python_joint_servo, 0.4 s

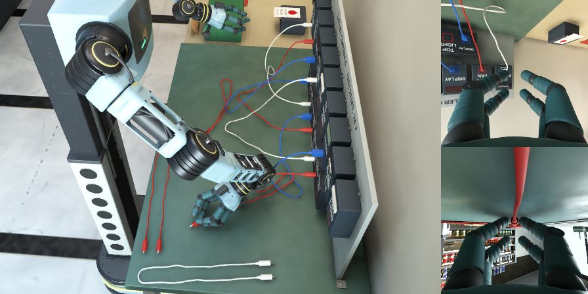R joints 51 20 -107 54 85 -102 102, 274 -264 28, -73 -44 -53, 52 -85 -1, 13, tips 19 -15 131, 19 15 131, -19 14 131, -19 -14 131. L joints 7 99 -76 136 -45 -71 46, 356 422 228, 87 31 -38, -34 94 0, 18, tips 18 18 131, 19 -17 131, -19 -17 131, -19 17 131. Torso joints 901. Base. Camera 385 -908 1112, -5 64 -76, 100 8 0
right.servo_j([0.883, 0.352, -1.863, 0.944, 1.491, -1.785, 1.772])
right.gripper.move(0.013)
right.move_thumb(0.019, -0.015, 0.131)
right.move_index(0.019, 0.015, 0.131)
right.move_middle(-0.019, 0.014, 0.131)
right.move_ring(-0.019, -0.014, 0.131)
left.servo_j([0.123, 1.732, -1.327, 2.370, -0.786, -1.240, 0.804])
left.gripper.move(0.018)
left.move_thumb(0.018, 0.018, 0.131)
left.move_index(0.019, -0.017, 0.131)
left.move_middle(-0.019, -0.017, 0.131)
left.move_ring(-0.019, 0.017, 0.131)
torso.move(0.901)
base.move(0.000, 0.000, 0.000)

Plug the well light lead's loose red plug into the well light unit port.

right.servo_j([0.880, 0.348, -1.863, 0.936, 1.488, -1.780, 1.769])
right.gripper.move(0.007)
right.move_thumb(0.019, -0.009, 0.131)
right.move_index(0.019, 0.010, 0.131)
right.move_middle(-0.019, 0.009, 0.131)
right.move_ring(-0.019, -0.009, 0.131)
left.servo_j([0.124, 1.731, -1.325, 2.370, -0.783, -1.240, 0.801])
left.gripper.move(0.019)
left.move_index(0.019, -0.018, 0.131)
left.move_middle(-0.019, -0.017, 0.132)
